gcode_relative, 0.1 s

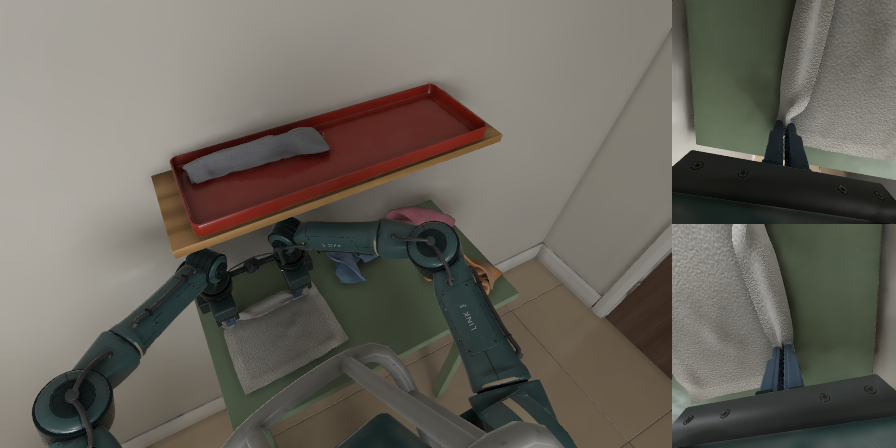R 561 -86 18, -1 0 -100, 100 1 -1, 4. L 560 80 18, 0 1 -100, -100 0 0, 5. Base. Camera 53 44 836, 60 -29 -75, -44 -90 -1

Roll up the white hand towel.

T1 G91 G1 X0.0 Y0.0 Z0.0 A0.0 B0.0 C0.0 S1.3
T2 G91 G1 X0.0 Y0.0 Z0.0 A0.0 B0.0 C0.0 S4.3
